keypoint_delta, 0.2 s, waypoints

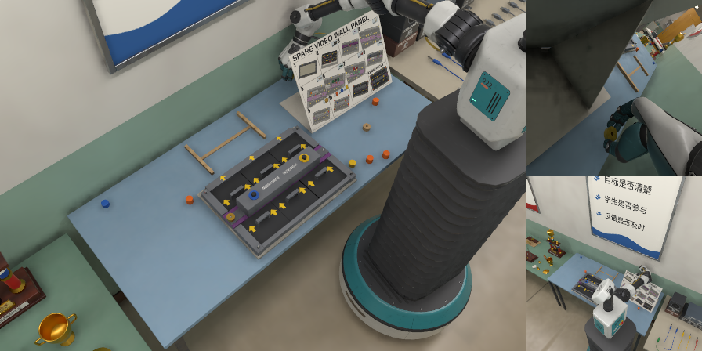R 98 1315 1377, -9 99 11, -56 4 -83, 19, tips 15 28 124, 24 61 125, 6 62 126, -10 41 57, -22 40 52. Base. Camera 1367, -1 82 57, 100 1 0

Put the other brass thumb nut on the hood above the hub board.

R493501480481499492502498513t500517495i499493498m499490496r500500500l500500500 B500500500
